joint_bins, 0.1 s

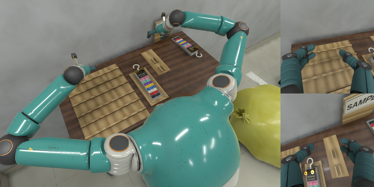R joints 95 84 -55 115 -106 76 -14, 577 -268 179, 61 4 -79, -24 -94 -23, 69, tips 0 -44 145, 12 43 147, -12 43 147. L joints 94 85 -56 127 -115 62 -33, 558 193 185, 72 -23 -65, -30 -95 0, 63, tips 0 41 146, 12 -40 147, -12 -40 146. Torso joints 429. Base. Camera -96 240 811, 49 -28 -83, -53 -85 -3

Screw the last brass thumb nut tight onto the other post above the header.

122 136 128 131 119 113 108 141 128 128 128 128 128 128 128 128 128 128 128 128 128 128 128 128 129 128 128 128 128 128 128 128 128 128 128 128 128 128
